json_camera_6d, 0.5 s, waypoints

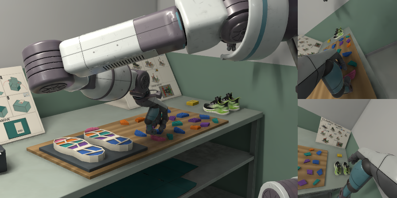R 387 -216 1726, 0 97 24, -31 -23 92, 119, tips 21 -14 152, 30 130 154, 6 130 155. L 30 131 1542, 0 97 24, -53 20 -82, 12, tips 24 -35 133, 26 -82 135, 9 -54 93. Base. Camera 539, 0 -97 -24
{"right": {"position": [0.387, -0.216, 1.726], "rotation": [-0.951, 0.071, -0.300, -0.308, -0.232, 0.922], "gripper": 0.119, "thumb": [0.021, -0.014, 0.152], "index": [0.030, 0.130, 0.154], "middle": [0.006, 0.130, 0.155]}, "left": {"position": [0.030, 0.131, 1.542], "rotation": [0.847, 0.130, -0.516, -0.532, 0.203, -0.822], "gripper": 0.012, "thumb": [0.024, -0.035, 0.133], "index": [0.026, -0.082, 0.135], "middle": [0.009, -0.054, 0.093]}, "base": [0.000, 0.000, 0.000]}

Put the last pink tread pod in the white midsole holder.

{"right": {"position": [0.388, -0.216, 1.726], "rotation": [-0.951, 0.070, -0.300, -0.308, -0.232, 0.923], "gripper": 0.119, "thumb": [0.021, -0.014, 0.152], "index": [0.030, 0.130, 0.154], "middle": [0.006, 0.130, 0.155]}, "left": {"position": [0.029, 0.148, 1.546], "rotation": [0.852, 0.128, -0.507, -0.523, 0.204, -0.827], "gripper": 0.012, "thumb": [0.024, -0.035, 0.133], "index": [0.026, -0.082, 0.135], "middle": [0.009, -0.054, 0.093]}, "base": [0.000, 0.000, 0.000]}
